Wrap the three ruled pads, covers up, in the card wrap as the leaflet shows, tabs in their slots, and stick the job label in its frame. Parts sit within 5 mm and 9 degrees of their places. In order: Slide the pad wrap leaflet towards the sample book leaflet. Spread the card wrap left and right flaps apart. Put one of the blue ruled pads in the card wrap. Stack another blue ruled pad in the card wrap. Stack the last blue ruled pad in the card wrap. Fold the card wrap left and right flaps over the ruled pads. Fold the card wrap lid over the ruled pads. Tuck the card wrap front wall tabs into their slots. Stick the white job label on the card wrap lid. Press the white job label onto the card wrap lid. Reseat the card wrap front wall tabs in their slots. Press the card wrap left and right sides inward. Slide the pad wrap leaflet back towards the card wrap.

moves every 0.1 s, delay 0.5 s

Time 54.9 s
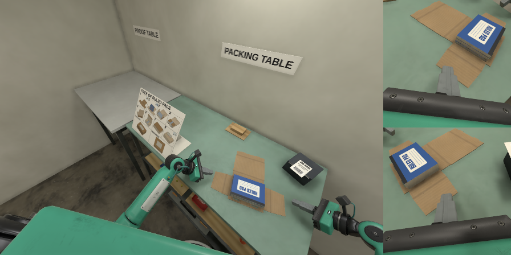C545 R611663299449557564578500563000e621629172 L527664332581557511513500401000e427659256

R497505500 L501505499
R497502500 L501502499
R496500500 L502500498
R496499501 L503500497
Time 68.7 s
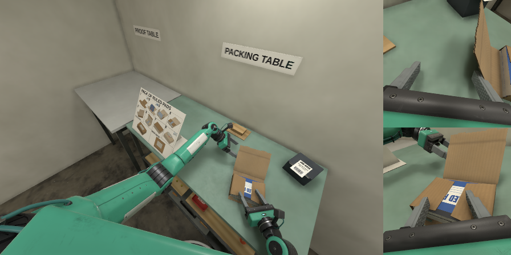C545 R566664310486526596599500514070e562646165 L570665368579557478479491403100e467633308

L495491468e490514484
L500494465e493514482
L503498463e495514481
L501502465e494513480
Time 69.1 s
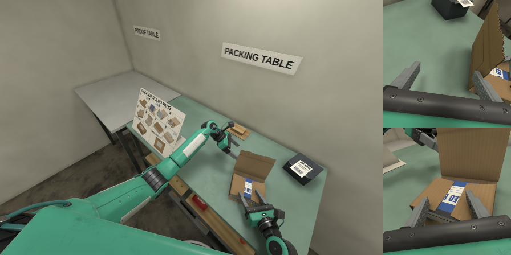C545 R566664310486526596599500514070e562646165 L566656358577558472475485404100e461637305

L498505469e492512481
L496508477e492510485
L495509485e493507489
L497506492e497504494
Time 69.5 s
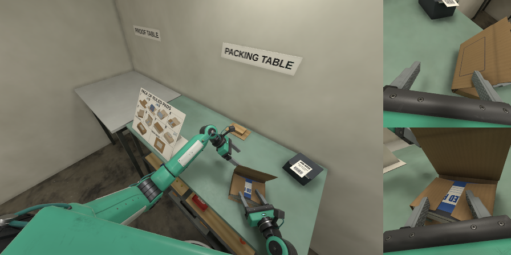C545 R566664310486526596599500514070e562646165 L563651342576558471476483404100e457644297

hold
hold
hold
hold
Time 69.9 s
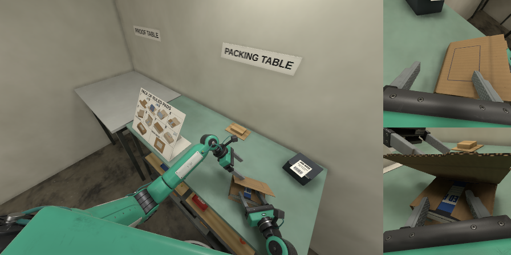C545 R566664310486526596599500514070e562646165 L563653330576557470476483404100e453649289

hold
hold
hold
R497502494496497499460 L499501498
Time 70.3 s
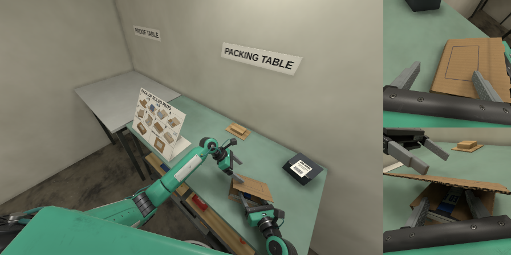C545 R566664310486526596599500514070e562646165 L562655328576557470476482405100e452650287

R494498488495495499460 L498504496499500500500
R491497474495491496460 L496508493499499501500
R489497460495488493460 L495512491
R487497453494486492476 L496515490499500500500
R485496457493485491500 L496515491499500500500
R481492475494485491500e525486490 L497513494499499501500
R477489493494484490500e517503508 L497511497
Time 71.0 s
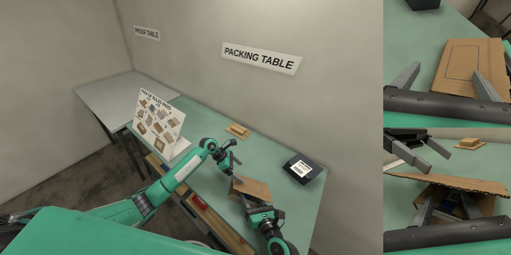C545 R565664308483529594598500517043e562645163 L562655327576557470476482405100e451651286

R479489506494484490500e515517522 L498506498499499500500
R484492510495486491500e517520528 L498503498
R491495506497491494500e513513519
Re506505507
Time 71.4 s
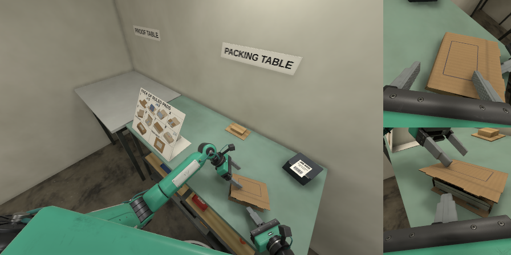C545 R559662290470540586593491537000e575633150 L560661324576557470477480405100e449653283

hold
hold
hold
hold
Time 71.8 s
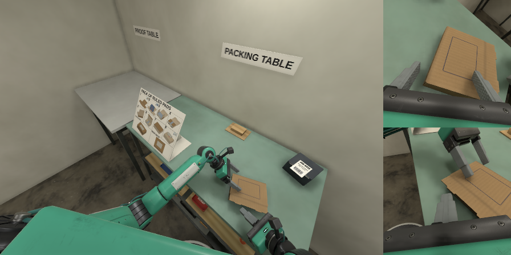C545 R551659290459552575580482557000e582638156 L560665322576557470479478405100e448653281

R499501500
R499501500
hold
hold
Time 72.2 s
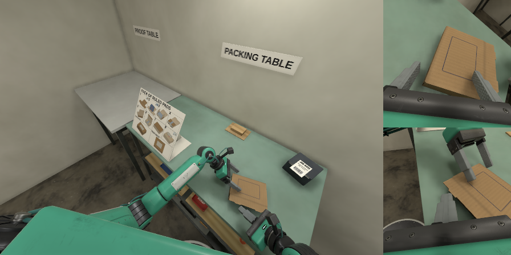C545 R550658291457554573578481560000e584639158 L560665322576557470479478405100e448653281

R492500506499494497500 L498498496502501499500
R486500511497487493500 L498498494505502498500
R488504514496485491500 L499499493
R492508513496485491500 L499500493502501499500
R496511509497487493500 L499500493502501500500
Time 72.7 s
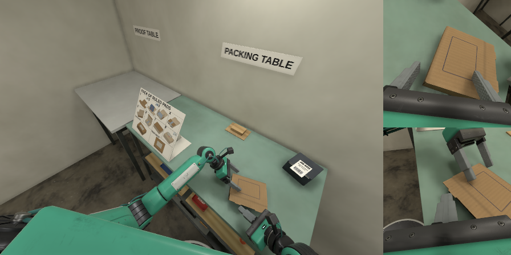C545 R550659291457554573578481560000e584639158 L560665322576557470479478405100e448653281

R499513505498490495500 L499500495
R500515503499494496500 L498499496
R501514503499497498500
R501512504
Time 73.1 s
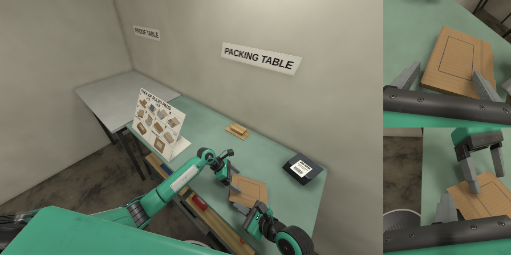C545 R546660296452562562564476573000e590645170 L559664320577557471476483404100e447654280

R501510505 L499499498
R501507505
R501504505
R501502505
